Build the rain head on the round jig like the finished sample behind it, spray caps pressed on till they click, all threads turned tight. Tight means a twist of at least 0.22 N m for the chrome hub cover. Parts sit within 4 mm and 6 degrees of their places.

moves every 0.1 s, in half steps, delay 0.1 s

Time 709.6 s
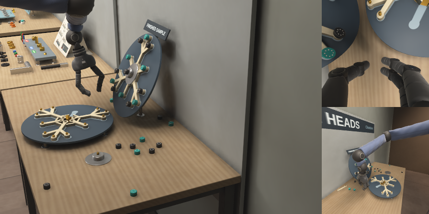C523 R419684749529595491411523460029t500473676i515525678m485525678e422561664

R537498564467422500500e456414622
R538496566466420497500e450438611
R538498564464418499500e447476596
R539498563464420499500e444492587
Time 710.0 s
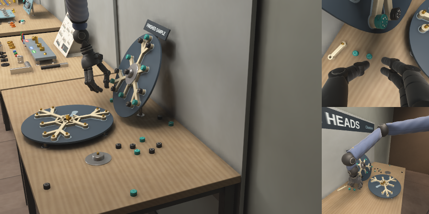C523 R428684763536592485449506414029t500473676i515525678m485525678e412548688

R537498560465422499500e446500577
R532500557468426498500e454512560
R532502557468426498500
R533502559465422499500
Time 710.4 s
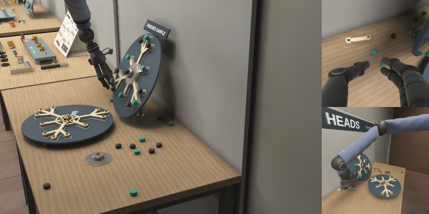C523 R436685776544588484503481402029t500473676i515525678m485525678e402547702

R538500556468428498500e456516547
R539500540474442499500e479532516
R549500511484462499500e504540489
R563502482494482499500e522530470
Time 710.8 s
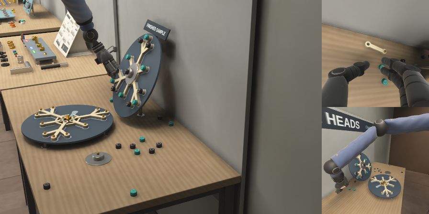C523 R447685786551585488547460422029t500473676i515525678m485525678e397551707

R561500469
R544498474
R523496486
R507496495
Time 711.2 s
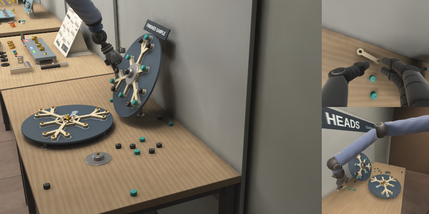C523 R457685782552585489549460423029t500473676i515525678m485525678e402551701

hold
R496496497
hold
hold
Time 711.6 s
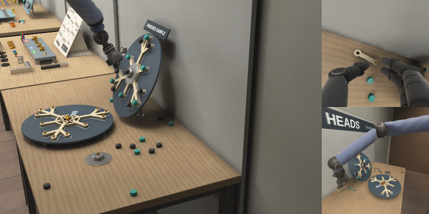C523 R458685781552585489549460423029t500473676i515525678m485525678e402551701

hold
hold
R512506500
R529518499e489544504
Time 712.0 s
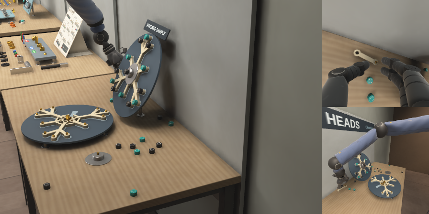C523 R459686781552585489549460423029t500473676i515525678m485525678e402552701

R535526499e487558502
R533528496e485552505
R521526496e484542509
R509522498e484536509
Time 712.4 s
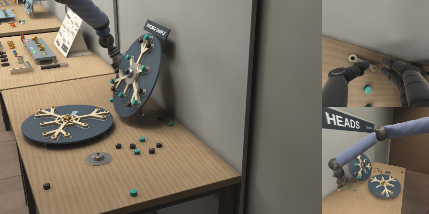C523 R466692781552585488549460423029t500473676i515525678m485525678e400560701

R500516500
R496514497
R497514495
Rt500494502
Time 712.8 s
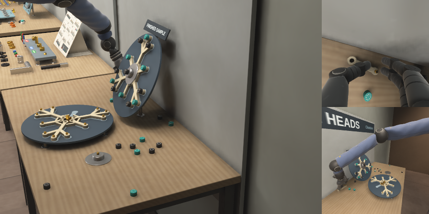C523 R466695781552585489549460422023t500479674i515525678m485525678e399562701

Rt500491503
Rt500489504
R496506497t500488505
R484506501t500486505
R468506506t500485505
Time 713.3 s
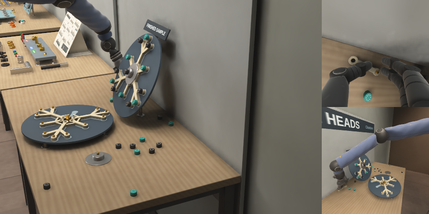C523 R466695781552585489549460422023t500480674i515525678m485525678e399562701

R453506513t500483505
R442506515t500482506
R438508516t500481505
R442508515t500480505
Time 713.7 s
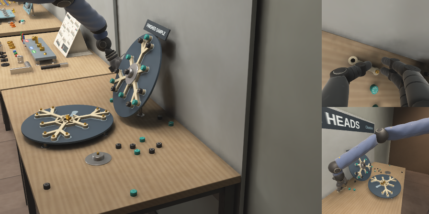C523 R458694784552585489549460422024t500478675i515525678m485525678e398562704

R453498511t500480505
R466486508t500479505
R473472503
R475464501
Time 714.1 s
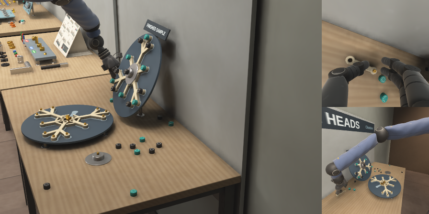C523 R450692787552585489549460422036t500466679i515525678m485525678e397559705

R479464502t500497500
R485474501t500511497
R490486498t500514496
Rt500512497
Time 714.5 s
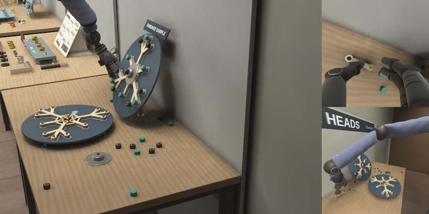C523 R447687788552585489549460423039t500464679i515525678m485525678e398556705

hold
Rt500503500
hold
hold
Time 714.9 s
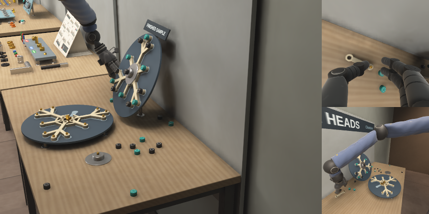C523 R447686788552585489549460423030t500473677i515525678m485525678e398556705

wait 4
R496496497
hold
hold
R498496500
R498484500
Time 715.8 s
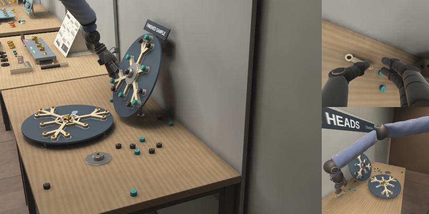C523 R447686787552585489549460423030t500473677i515525678m485525678e398556705

R496464499500502500500
R496458501506518501500
R497470504513542505500
R497488506519562508500
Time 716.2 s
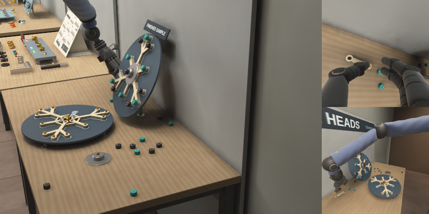C523 R446680788549586486538465414030t500473677i515525678m485525678e398554705

R497498507520574510500
R497500507522580510500
R497500504522580510500
R498498502523578508500
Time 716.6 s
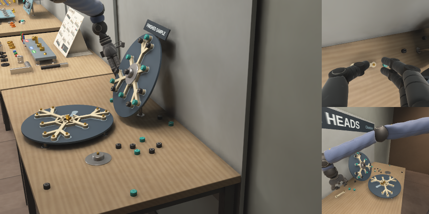C523 R446681789531592478487481403030t500473677i515525678m485525678e391561712

R496500501525580509500
R496500501525580509500
R496502501525580509500
R494502501525578509500
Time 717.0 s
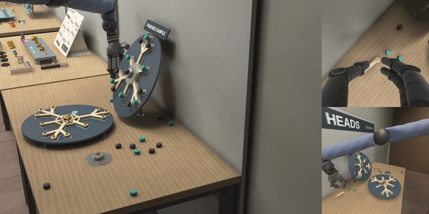C523 R446682791514597481440493420030t500473677i515525678m485525678e386566715

R494502497524578511500
R495508495522572510500
R493516495519562508500
R493522497513544505500
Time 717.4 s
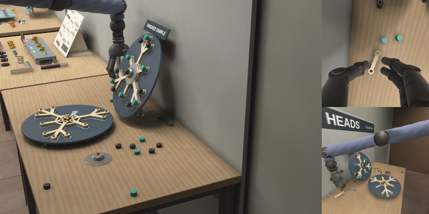C523 R445684792499600495405498468030t500473677i515525678m485525678e395569704

R492526498509524504500
R492520498506510503500
R494508497
hold
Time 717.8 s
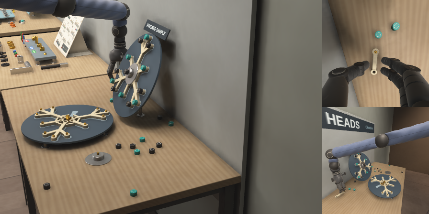C523 R445689792497600499402497479030t500473677i515525678m485525678e397573701

hold
hold
hold
R494498497
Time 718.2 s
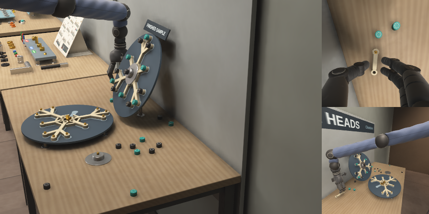C523 R445689792497600500402497479030t500473677i515525678m485525678e397573701

hold
hold
R495510495500502498500
R493528493
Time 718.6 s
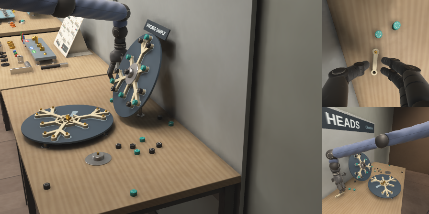C523 R445690792497600500402497479030t500473677i515525678m485525678e396573701

R493538493
R494534497
R493528497
R493520495
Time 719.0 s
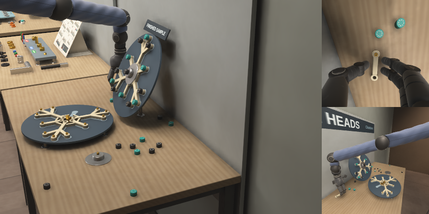C523 R445699792497600500402497479030t500473677i515525678m485525678e391577706

R493508495
hold
hold
Rt500502501i500496500m500496500
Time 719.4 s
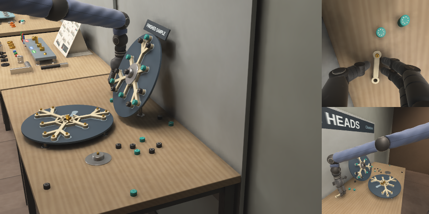C523 R446700792498600500402498480027t500475676i515525678m485525678e388578708

R489502492t500503501
Rt500503501i500496500m500495500
Rt500504500i500496500m500495500
Rt500504500i500496500m500495500
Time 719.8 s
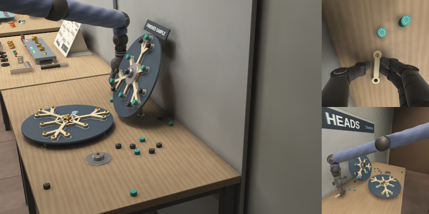C523 R446699792498600500402498480020t500478676i515521678m485520678e388578709

Rt500504500i500496500m500495500
Rt500504500i500496500m500495500
Rt500504500i500496500m500495500
Rt500499500i500495500m500499500
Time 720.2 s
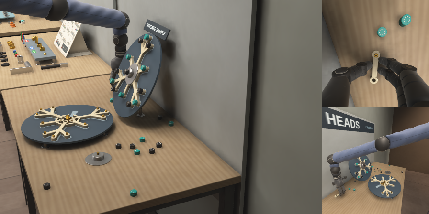C523 R446699793498600500402498480014t500480676i515517678m485516678e388578709

Rt500505498i500497498m500496498
Rt500516493i500489495m500488495
Rt500527487i500482491m500481491
Rt500528486i500481491m500479490
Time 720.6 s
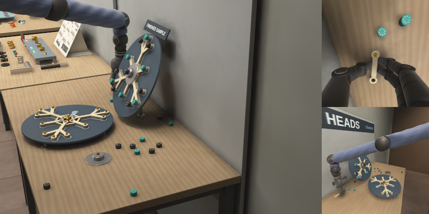C523 R446700793498600500402498479011t500481675i515515677m485514677e387578709

Rt500527487e480504517
Ri500481492e485504515
Rt500526488
Re485504513
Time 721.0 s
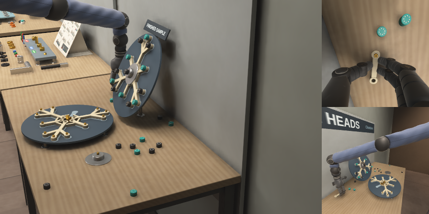C523 R446700793498600500402498479009t500482675i515515677m485514677e388577709

Re485504513
hold
Re487504514
R488496489
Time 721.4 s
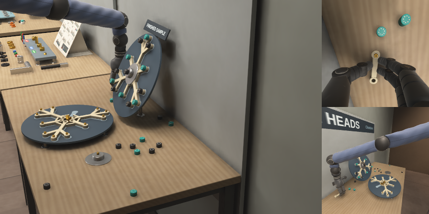C523 R446700793498600500402498479009t500482675i515515677m485514677e389576708

R490478490
R490456490
R483438484500490500500
R474434477500480500500
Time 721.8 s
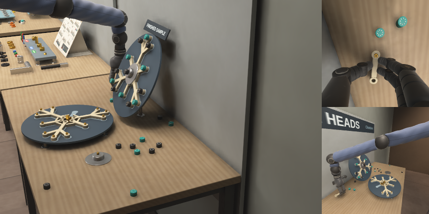C523 R444693791498600500403498477009t500482675i515515677m485514677e399571698

R468432474500472500500
R454446465500458502500
R438460449500442502500
R428468439500430500500
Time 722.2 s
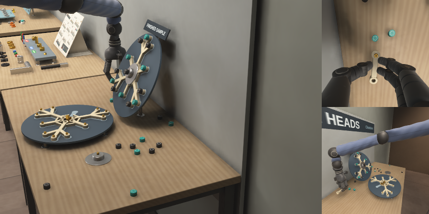C523 R435682784499600500414499449009t500482675i515515677m485514677e412564682

R424472430500422500500
R419476423500414502500e540472432
R422480418498412502500e535468437
R425484414498412502500
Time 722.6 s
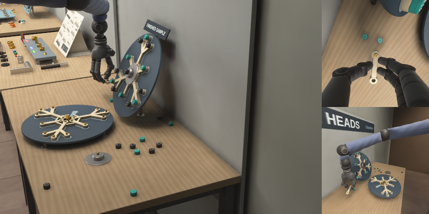C523 R422677770501600500451500413009t500482675i515515677m485514677e422557666

R428492409498412502500
R435494404498412502500
R444496400498412502500
R452498399498414502500
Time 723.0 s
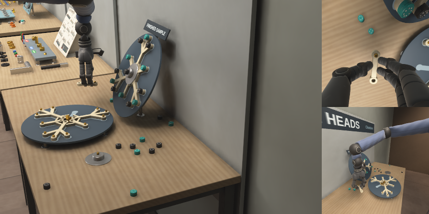C523 R408676751502600500512500401009t500482675i515515677m485514677e428553650

R461498395498412500500
R471498395498414500500i500480491e519476422
R480498390496412499500
R488498392496416501500
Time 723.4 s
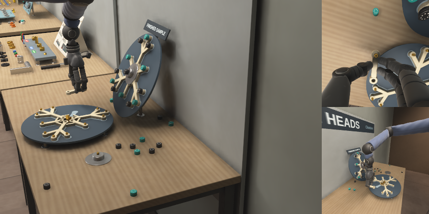C523 R400676726504600500575497434009t500482675i515515677m485514677e432548633

R494500395496420501500
R496506404496428499500
R499514422496442499500
R498520449498460500500
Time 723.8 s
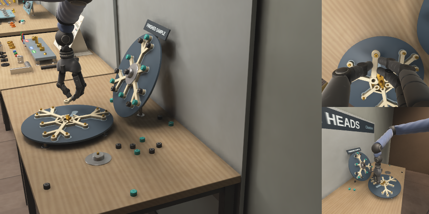C523 R400678706504600500598496480009t500482675i515515677m485514677e433547616

R497526473498478500500
R498522487498490500500
R498510498
hold
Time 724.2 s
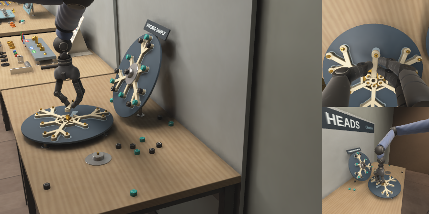C523 R400683702504600500600495491009t500482675i515515677m485514677e433548614

hold
R500508498500498500500
R502520498502494498500e498508498
R502524500e498510500
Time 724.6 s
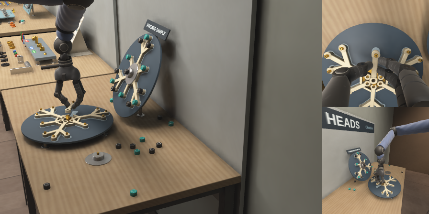C523 R400685702505600500600495493009t500482675i515515677m485514677e433549614

R498520500e500506500
R496518499e500508502
R498514500e498514502
R498512500e498512498
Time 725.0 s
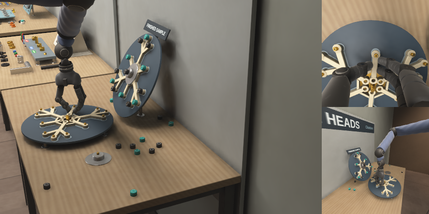C523 R401690702505600501600495494009t500482675i515515677m485514677e433551615

R498510500
hold
R496502499
hold
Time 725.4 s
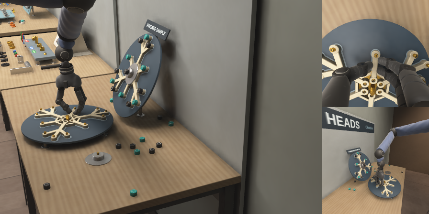C523 R401691702505600501600495494009t500483675i515515677m485514677e432552615

hold
R496498499t500513495i500489496m500489496
R496496499t500499500i500499500m500499500
R496496499t500499500i500501500m500501500
Rt500498500i500502500m500502500
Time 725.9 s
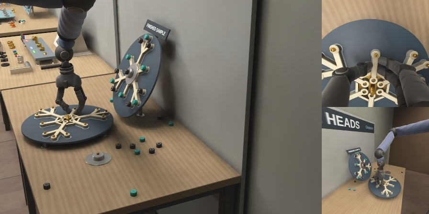C523 R401691702505600501600495494013t500481675i515517678m485516678e432552615

Rt500497500i500504500m500503500
R496496499t500493501i500508500m500508500
R498492500t500491501m500508500
R498488500t500491501
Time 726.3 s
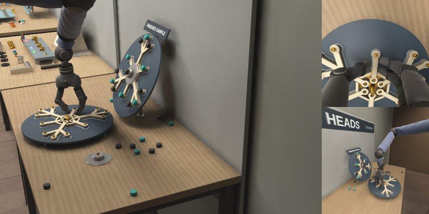C523 R401690702505600501600495494028t500473676i515524678m485523678e433551615

R498472498t500497500
R502456492t500497500i500505500m500506500
R519450465500510500500t500493500i500511500m500511500
R535456433500518502500
